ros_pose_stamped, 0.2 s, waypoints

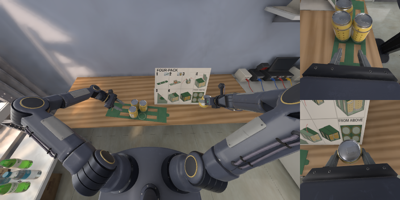R 471 -400 145, 59 5 -81, 8 -100 0, 64. L 479 221 60, -9 -70 -71, -99 12 0, 48. Base. Head 0 53. Camera 47 0 718, 60 0 -80, 0 -100 0
right_pose: {position: {x: 0.4706, y: -0.3995, z: 0.1446}, orientation: {x: -0.950, y: -0.038, z: -0.311, w: 0.013}}
right_gripper: {position: 0.0642}
left_pose: {position: {x: 0.4785, y: 0.2208, z: 0.0595}, orientation: {x: 0.613, y: -0.691, z: 0.254, w: 0.288}}
left_gripper: {position: 0.0481}
base: {forward: 0.0000, left: 0.0000, turn_left: 0.000}
head: {pan: 0.000, tilt: 0.923}

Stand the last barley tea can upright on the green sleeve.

right_pose: {position: {x: 0.4531, y: -0.2965, z: 0.1423}, orientation: {x: -0.945, y: -0.120, z: -0.303, w: 0.038}}
right_gripper: {position: 0.0552}
left_pose: {position: {x: 0.4786, y: 0.2202, z: 0.0596}, orientation: {x: 0.615, y: -0.690, z: 0.255, w: 0.285}}
base: {forward: -0.0004, left: 0.0001, turn_left: 0.000}
head: {pan: 0.002, tilt: 0.916}
